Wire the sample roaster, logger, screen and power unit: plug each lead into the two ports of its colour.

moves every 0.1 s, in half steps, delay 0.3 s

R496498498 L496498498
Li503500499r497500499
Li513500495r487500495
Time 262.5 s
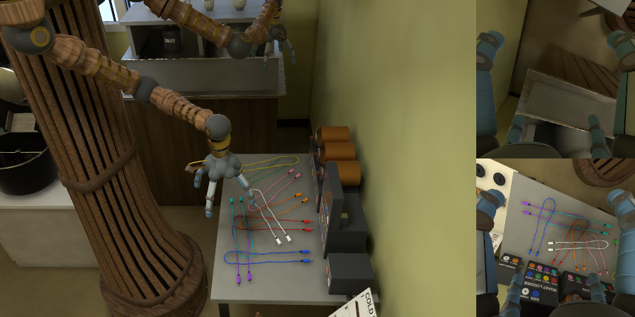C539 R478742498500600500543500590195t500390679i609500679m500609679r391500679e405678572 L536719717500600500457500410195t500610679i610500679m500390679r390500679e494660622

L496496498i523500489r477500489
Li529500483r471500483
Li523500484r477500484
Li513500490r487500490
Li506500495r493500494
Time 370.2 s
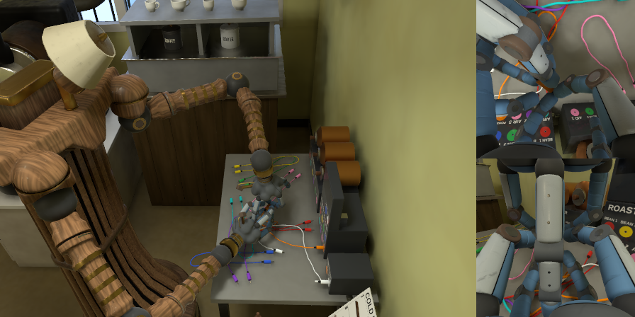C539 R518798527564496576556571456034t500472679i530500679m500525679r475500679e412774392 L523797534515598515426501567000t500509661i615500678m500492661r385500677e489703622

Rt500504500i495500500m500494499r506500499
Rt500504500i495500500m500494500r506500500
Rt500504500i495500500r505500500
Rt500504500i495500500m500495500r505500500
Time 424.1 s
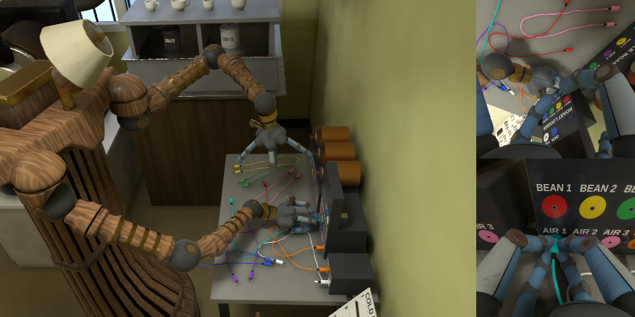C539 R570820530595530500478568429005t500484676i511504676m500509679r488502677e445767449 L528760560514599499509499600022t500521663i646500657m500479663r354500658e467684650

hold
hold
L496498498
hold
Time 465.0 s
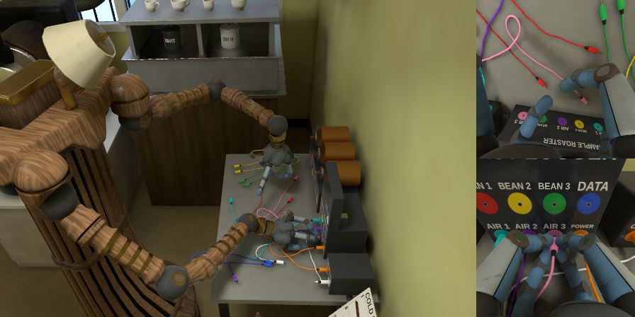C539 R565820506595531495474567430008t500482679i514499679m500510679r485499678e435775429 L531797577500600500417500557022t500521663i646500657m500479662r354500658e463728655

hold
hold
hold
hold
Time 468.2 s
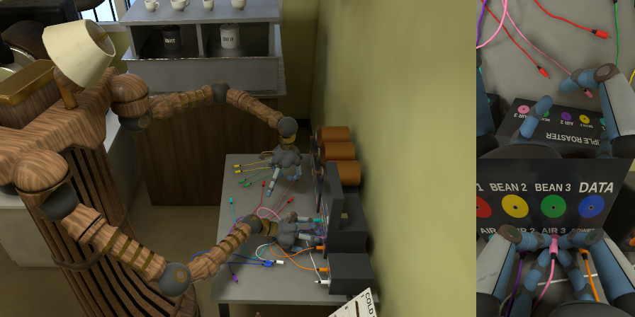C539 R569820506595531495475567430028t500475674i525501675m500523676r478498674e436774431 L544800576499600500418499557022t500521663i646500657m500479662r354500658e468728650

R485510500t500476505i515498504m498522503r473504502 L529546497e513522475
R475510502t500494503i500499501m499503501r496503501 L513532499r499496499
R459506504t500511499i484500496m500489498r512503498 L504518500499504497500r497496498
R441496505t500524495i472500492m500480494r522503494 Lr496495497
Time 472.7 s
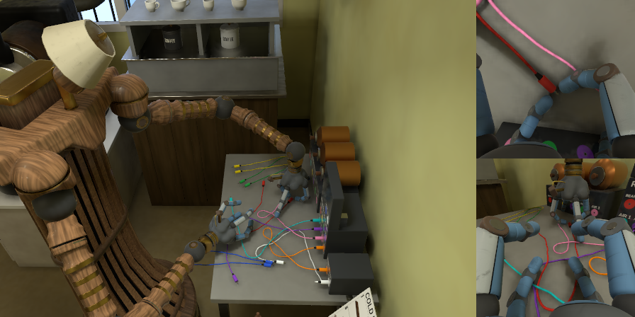C539 R494808533567506574549571449075t500452679i547500678m500547679r453500679e393787393 L551829573500600500418500558022t500521663i646500657m500480662r354500658e472743640

Lt500495500m500505500
Lt500495500m500505500
Lt500497498m500505496
Lt500489490i496500503m500518484r506500505
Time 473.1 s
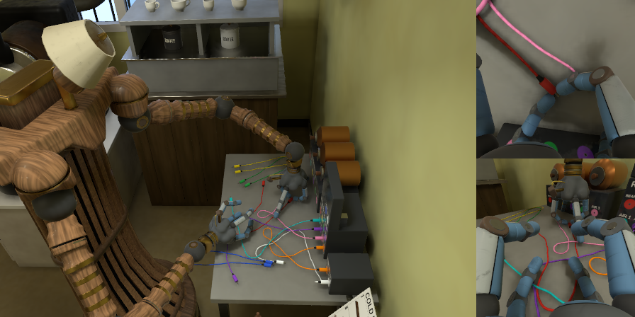C539 R494808533567506574549571449075t500452679i547500678m500547679r453500679e393787393 L550829572500600500418501558009t500514663i646500657m500485663r354500658e472743640

Lt500481481i493500506m500529470r508500506
L498494499t500477478i492500507m501534465r508500506
L498490499t500480482i492500506m501530471r508500506
L498482499t500483486i492500506m501526478r508500506
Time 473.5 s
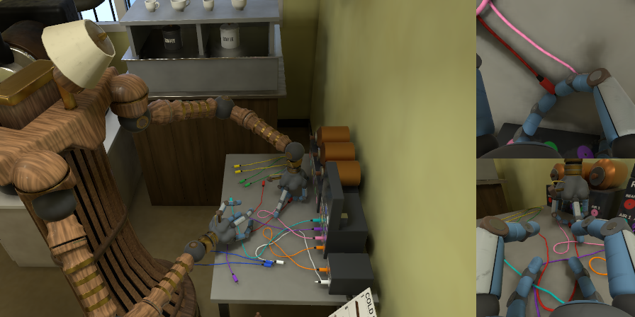C539 R494808533567506574549571449075t500452679i547500678m500547679r453500679e393787393 L550829572500600500418500558006t500512663i645500658m499487663r355500659e472743640

L496474498t500487489i492500506m501521483r508500505
L494464499t500488490i492500505m501520484r508500505e509480500
L490456498i492500505r508500505e507472505
L478442495503502499500i494500504r508500505
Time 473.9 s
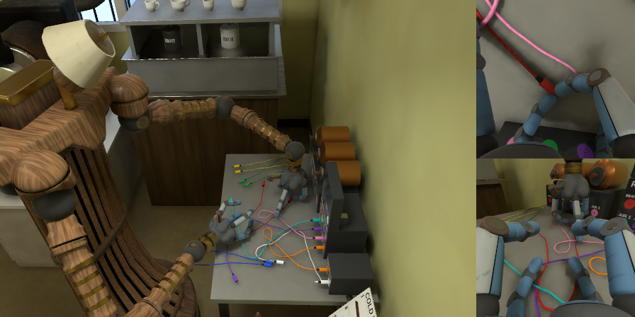C539 R494808533567506574549571449075t500452679i547500678m500547679r453500679e393787393 L550827572500600499418501558006t500512663i635500666m499486663r366500667e472742641

L462430492506506496500i493500504r509500505
L440428487513508490500t500486488i495500503m501522481r508500504
L421434481516512487500t500484486i498500501m501525478r506500503
L415444479517512490500t500481483i499500500m501529473r504500502e498460514
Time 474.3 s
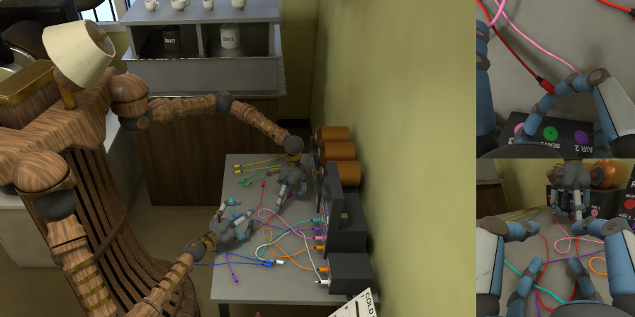C539 R494808533567506574549571449075t500452679i547500678m500547679r453500679e393787393 L548818572501600500419501558006t500512663i627500672m499487664r375500673e472736643

L419452480515510491500t500479481m501532469e500464509
L439466485509508493500t500477478i498500501m501534465e504474502
L461480490505504498500t500475475i497500501m501537460
L482490497
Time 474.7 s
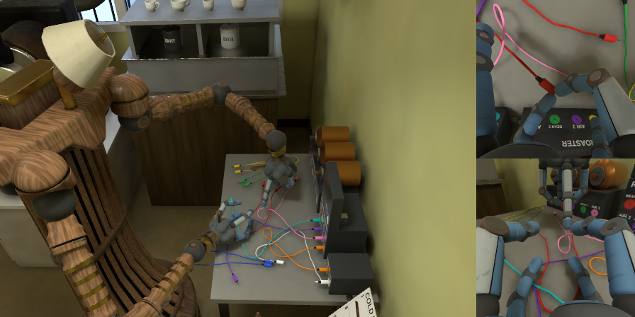C539 R494808533567506574549571449075t500452679i547500678m500547679r453500679e393787393 L534804569510599511424501565006t500512663i622500675m499486664r383500677e470728649

Lt500482484i497500501m501528473
Lt500485487i494500502m501524478r504500501
Lt500489491i492500503m502519484r506500502
Lt500492493i493500503m503515488
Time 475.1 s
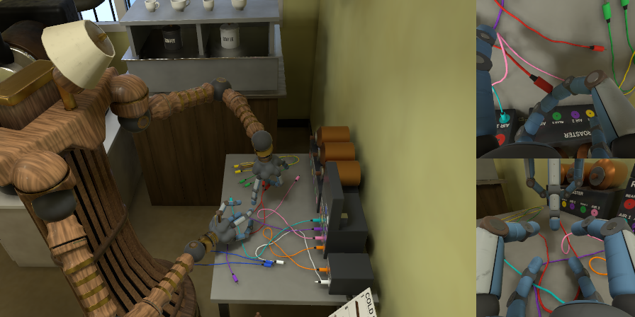C539 R494808533567506574549571449075t500452679i547500678m500547679r453500679e394787393 L525799567514598515426500567000t500507660i619500676m499493659r384500677e469724650

Lt500489491i498500501m503518484r501500500
Lt500486489i502500499m503521481r497500499
Lt500486488i505500498m503522480r495500498
Lt500485487i506500498m503523479r493500498
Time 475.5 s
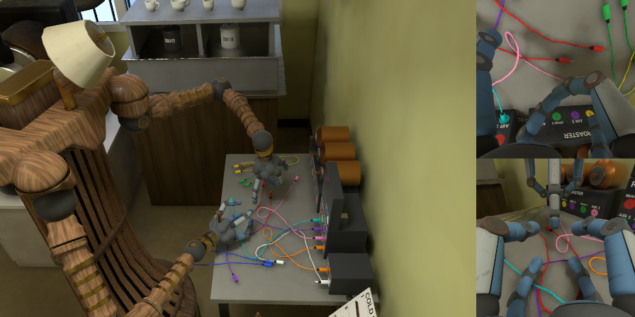C539 R494808533567506574549571449075t500452679i547500678m500547679r453500679e394787393 L525799567513598515426500567000t500506660i612500678m497494659r389500679e469724650

R497498492 L498498504500496500500t500487488i507500497m503520481r493500497
R495498481501500498500 L501500513497488501500t500499495i516500492m503506492r484500492
R496498470 L505502524495472502500t500512501i517500490m503490501r479500487
R495500467 L507504534493454506500t500516503i516500490m503483504r479500486
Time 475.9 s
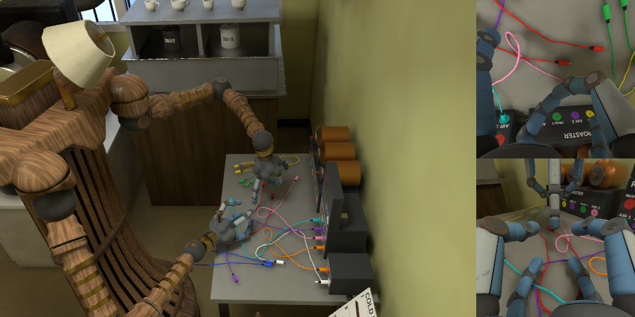C539 R494808533567506574549571449075t500452679i547500678m500547679r453500679e394787393 L525799567513598515426500567000t500506661i615500677m497494660r385500677e469724650

R495500476 L509506539491442507500i515500489m502484505r485500489
R496498489 L509508539487438505500i513500490m501490503r490500492e479526513
R497498497503500499500 L509510539486436503500
L509512539487434501500m500499500
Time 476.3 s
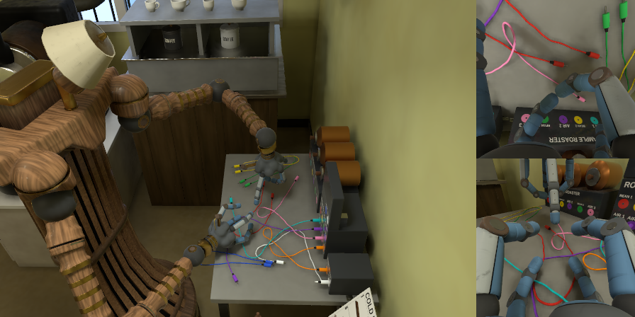C539 R494808527568506574549571449075t500452679i547500678m500547679r453500679e388788390 L526800572508599514414500550009t500516661i633500668m499487660r364500666e467727652

R496498500500500500500 L509520541489440500500t500499500
R498498499 L508534543491452500500m500501500r498500498
L507542534494468499500e471532511
L504538517t500499500e485520504
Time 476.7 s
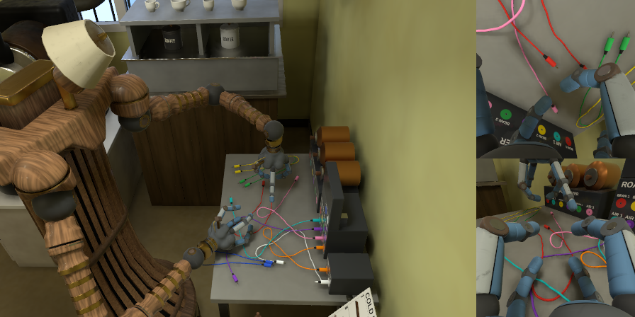C539 R493808526567505574550571450075t500452679i547500678m500547679r453500679e384790391 L528802580500600505400500503026t500523663i645500658m500477663r356500659e460735656

L498524506
L496510498501500498500
hold
Lr497500497
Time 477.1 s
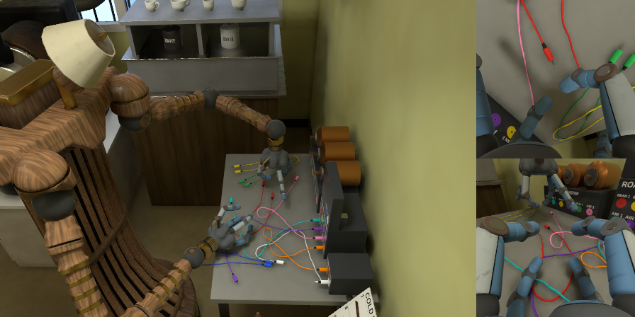C539 R493808526567505574549571450075t500452679i547500678m500547679r453500679e385789391 L530811587499600500402499478024t500522663i645500658m500478663r356500659e454742658

hold
L495500496500502500500
L494506489
L490518478500506500500
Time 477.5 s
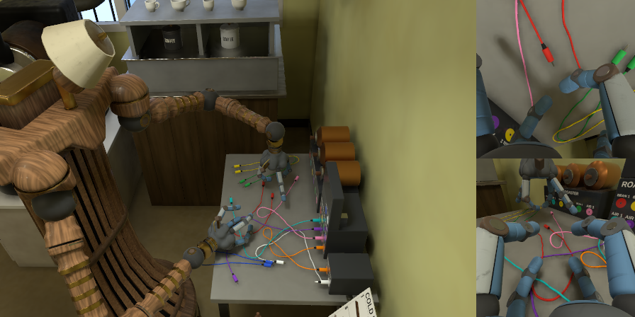C539 R493808526567505574549571450075t500452679i547500678m500547679r453500679e386789391 L530812588500600500403500478023t500521663i645500658m500478663r356500659e454743658

L487534468500510500500
L487542468501512498500
L489544476501510498500e506520485
L491538485e502516490
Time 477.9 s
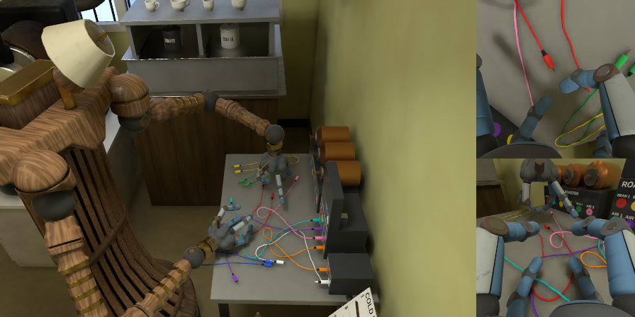C539 R493808526567505574549571450075t500452679i547500678m500547679r453500679e386789391 L529816584499600500402499481023t500521663i645500658m500478663r356500660e454744658

L494530493e501514492
L499522497498500499500
L498516499
L498512499
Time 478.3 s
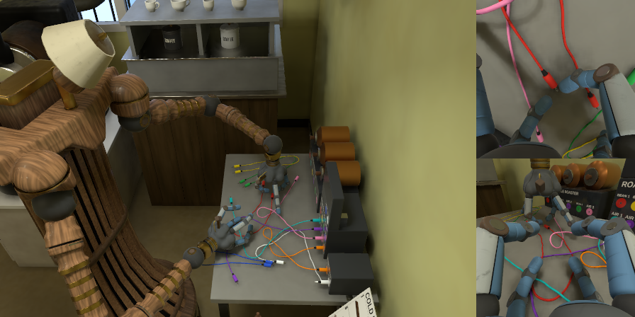C539 R493808526567505574549571450075t500452679i547500678m500547679r453500679e386789391 L527825580500600500401500487023t500521663i645500658m500478663r356500660e455748655

L496506498
L496502498
hold
hold
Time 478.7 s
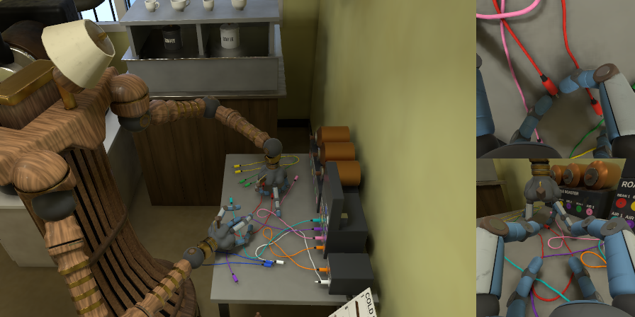C539 R493808526567505574549571450075t500452679i547500678m500547679r453500679e386789391 L527829580500600500401500487023t500521663i645500658m500478663r356500660e454751654

hold
Lt500495500m500505500r498500498
hold
Lt500495500m500505500
Lt500495500m500505500r497500497
Lt500495500m500505500
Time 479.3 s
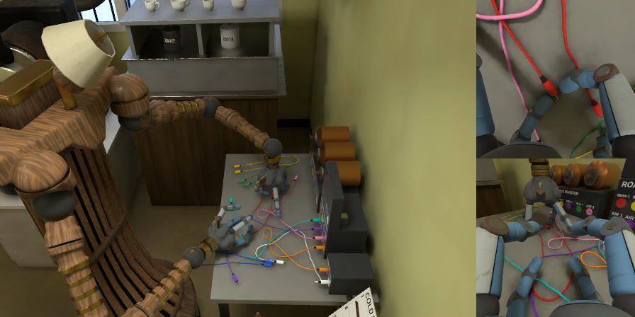C539 R493808526567505574549571450075t500452679i547500678m500547679r453500679e386789391 L527829580500600500401500487021t500520663i645500658m500479663r357500660e454751654

Lt500495500m500505500
Lt500496497m500506496r497500497
Lt500487489i497500502m500520484r500500499
Lt500479481i494500505m500531471r503500502
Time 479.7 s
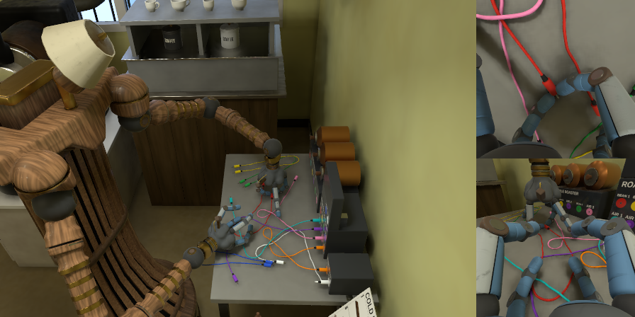C539 R493808526567505574549571450075t500452679i547500678m500547679r453500679e386789391 L527829580500600500401500487009t500513663i645500658m500485663r358500661e454751654

Lt500475477i492500506m500535464r506500504
Lt500477479i492500506m501533467r506500504
L499498497t500481483i492500506m501529473r507500505
L499498497t500485486i492500506m501525478r506500504
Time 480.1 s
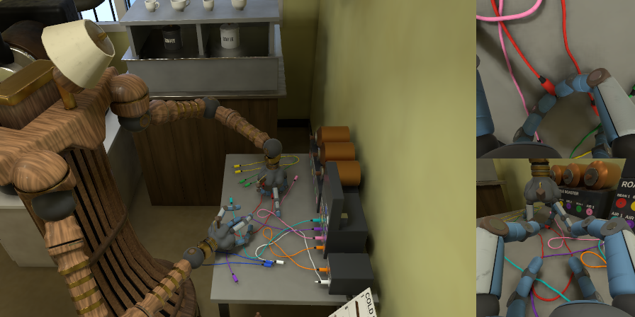C539 R493808526567505574549571450075t500452679i547500678m500547679r453500679e386789391 L527829580500600500401500487005t500511663i643500660m499486663r362500664e454751654

L499496497t500482484i492500505m501528475
L497490497t500480481i492500505m501531470r502500502
L497482497t500478479i492500505m501534466
L496472498t500477478i492500505m501535464
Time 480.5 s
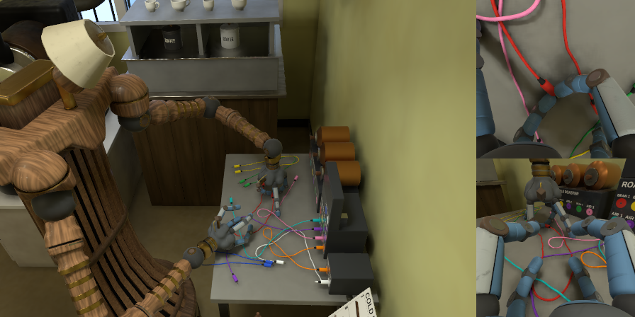C539 R493808526567505574550571450075t500452679i547500678m500547679r453500679e386789391 L527829580500600501401500487005t500511663i634500667m499486663r369500670e454751654

L497464497i492500504
L496452489502508501500t500478479m501534466r502500501e521470496
L496438479506522501500t500481483i494500503m501530473r505500503e534454493
L495436472512536498500t500484486i492500504m501525478r507500504e545448482
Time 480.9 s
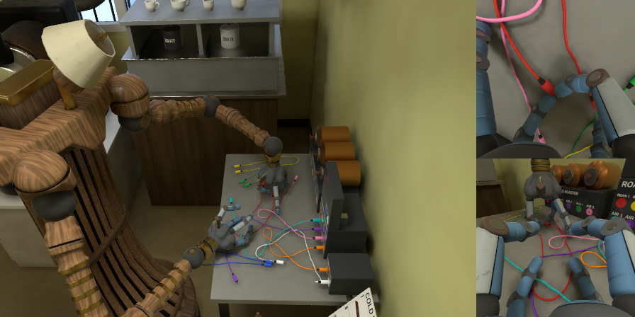C539 R494808526567505574549571450075t500452679i547500678m500547679r453500679e386789391 L527825580500600500401500487005t500510663i624500673m499486663r372500672e455750655

L492444464518550499500t500488490i493500503m501520484e552444475
L490452458520560498500t500487488i497500501m501522482r502500501e556442467
L491458455519562495500t500484486m501525478e549448467
L489462454518560495500t500482483i502500499m501528474e546450465
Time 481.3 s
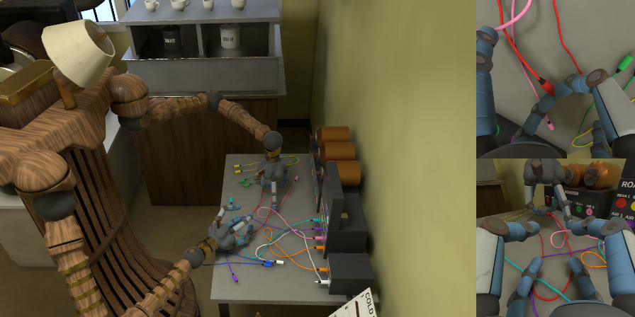C539 R493808526567505574549571450075t500452679i547500678m500547679r453500679e385789391 L527814576501600504400501502005t500511663i616500677m499486663r376500674e460741654

L488464453516556494500t500479481i502500499m501531470e540452467
L490468457512544492500t500477478i502500499m501534465
L493474466507530494500t500476475m501536461
L493484480503516497500
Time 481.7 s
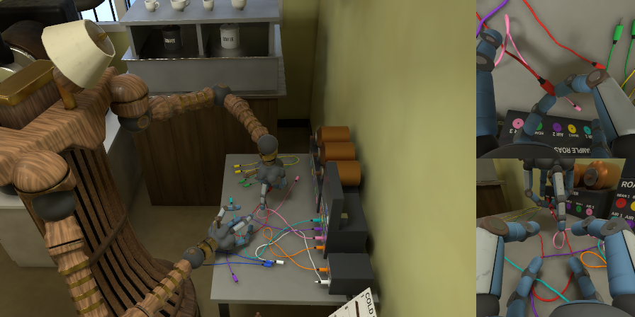C539 R494808526567505574549571450075t500452679i547500678m500547679r453500679e386789391 L526804567509598517411500547005t500511663i613500678m499486663r378500675e471729647

L495492491t500482483i501500499m501529471
Lt500484486m501526476
Lt500487489i499500501m501522481r501500500
Lt500489491i495500502m501517485r503500501
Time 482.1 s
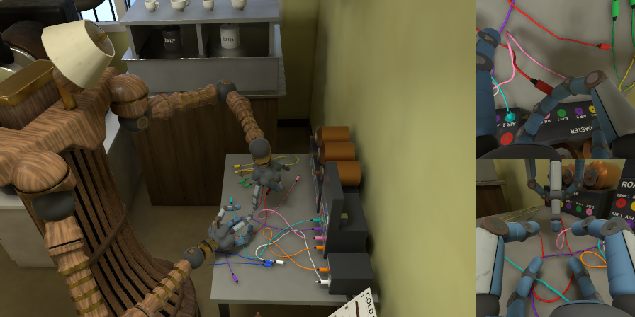C539 R493808526567505574549571450075t500452679i547500678m500547679r453500679e386789391 L525799560518596520426500567000t500506659i615500678m499492659r378500675e475723643

R498498499t500504500i498500501m500497500r503500500 Lt500493494i496500502m502512490
R503496503t500506500i496500501m500495500r505500500 Lt500495496i501500500m502509493r503500501
R513494510501498498500i495500500m500495500r505500500 Lt500497497i507500497m502505496r501500500
R527492518501494498500t500506500i494500500m500495500r505500500 Lt500499499i511500495m502501499r496500497
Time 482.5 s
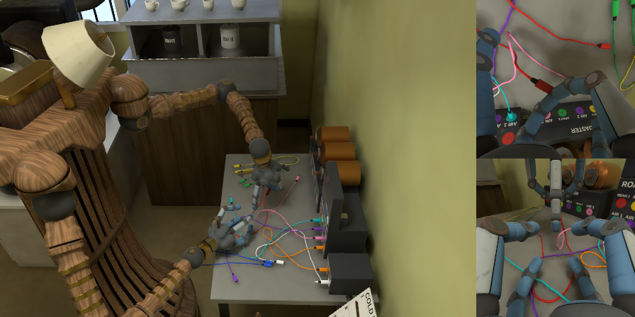C539 R493808526567505574549571450075t500452679i547500678m500547679r453500679e386789391 L525799560518596520426500567000t500506660i614500678m499493660r379500675e475723643

R536490527503492499500t500506500i494500500m500495500r505500500 Lt500501500i514500493m502499500r490500494
R542488533503490499500t500506500i494500500m500495500r505500500 Li514500492m501500500r487500493
R543486536503488497500t500506500i494500500m500495500r505500500 Lt500499500i511500493m500501500r489500494
R542486538502490496500t500506500i494500500m500495500r505500500 Lt500498499i507500495m499502499r492500495
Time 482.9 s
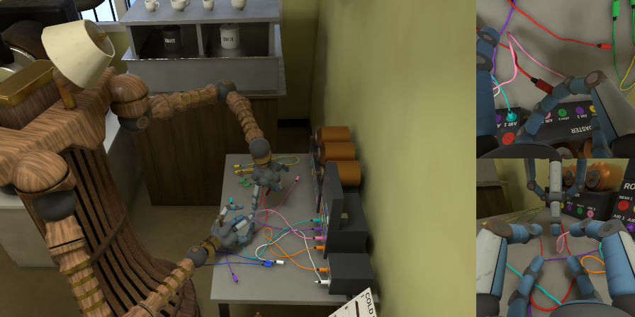C539 R497808529566504575551571451064t500459679i543500679m500542679r458500679e389790393 L525799560518596520426500567000t500507661i618500676m499492661r381500676e475723643

R540486539502490496500t500506500i494500500m500495500r505500500 Lt500497498m499503498r497500498
R540484539t500506500i494500500m500494500r506500500 L496498498500502500500t500497498i502501499m499504498
R537484540503496499500t500506500i494500500m500494500r506500500 Lt500496498i500501500m500505497r501500501
R535482541t500506500i494500500m500494500r506500500 Lt500496497i498501501m500506496r502500501
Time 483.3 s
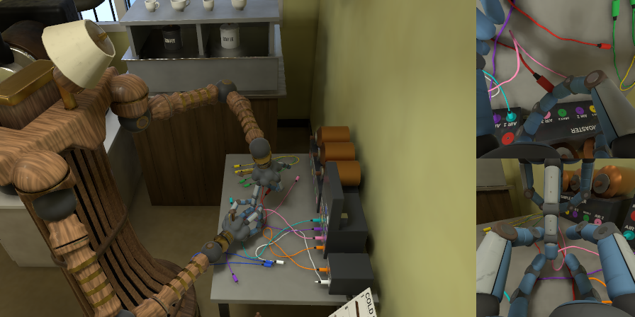C539 R506805537559502580556571457050t500466679i536500679m500536679r463500679e396793403 L525799560518596520426500567000t500507661i632499668m500491661r368500668e475723643

R527484538t500506500i494500500m500494500r506500500 Lt500495496i497500502m500507495r503500502
R521486531500502500500t500506500i494500500m500494500r506500500 Li497500502r503500502
R516490522t500506500i494500500m500494500r506500500 Lt500496497m500506496
R508492517t500506499i493500499m500494499r506500499 Lt500498499i500499500m500502499r500499500
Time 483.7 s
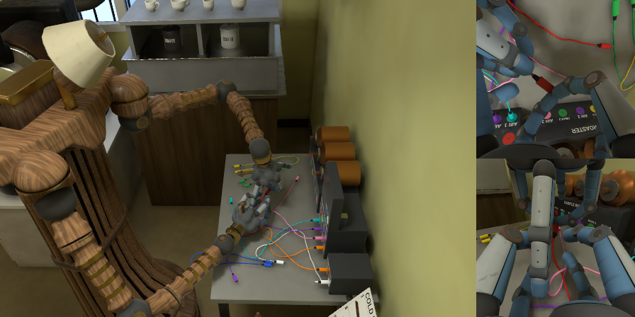C539 R515802547556501583558571460036t500474679i529500679m500530679r470500679e404794412 L525799560518596520426500568000t500507662i633500668m499492662r367500668e475723643

R506494511t500506499i493500499m500494499r506500499 Li503500498r497500498
R504494506t500506500i494500500m500494500r506500500 Lt500498498i504500497r496500497
R500496504t500499500i495500500m500495500r505500500 Li504500497m500503498r496500497
R499496502t500498500i494500500m500495500r505500500 Lt500497498m500504497
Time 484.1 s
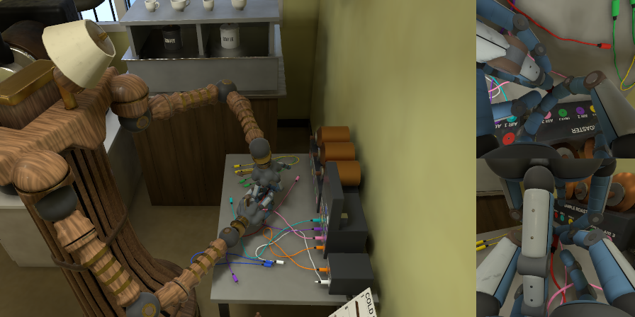C539 R519800553556501583558571460022t500481679i522500680m500523679r477500679e411792416 L525799560518596520426500568000t500507662i630500669m499492662r370500670e475723643

Ri494500500m500494500r506500500 Lt500496497i501500500m500505496r499500500
Ri499500500m500494500r501500500 Li499500501m501506496r501500501
Rt500504498i494500496m500495497r506500496 Li498500502r502500502
Rt500509495i485500491m500487491r514501491 Lr501500501
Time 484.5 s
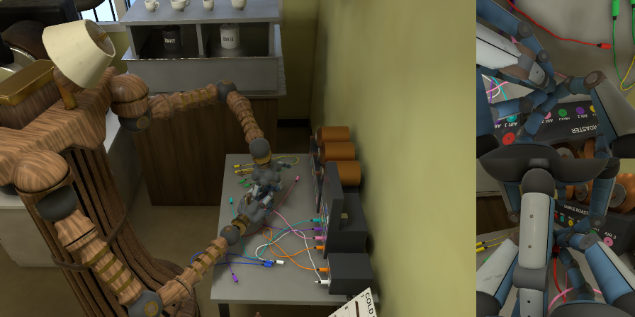C539 R520800554556501583558571460014t500483679i515500679m500517679r483500679e412791417 L525799560518596520426500568000t500507662i634500666m499491662r366500666e475723643

R498498499t500514492i478501486m500480486r522501486 Lt500498498m501503498r501500500
Rt500514492i478501485m500480486r522501486 Li501500499r498500498
Rt500513493i478501486 Lt500497498
Li502500498
